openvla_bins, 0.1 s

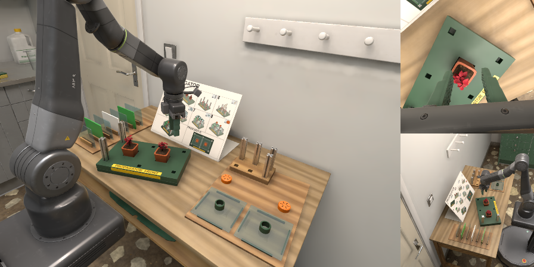R -99 -14 883, -5 87 49, 40 47 -79, 42. Base. Camera 600, 4 -87 -50

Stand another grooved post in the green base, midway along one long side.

151 128 130 127 146 138 97 128 128 128
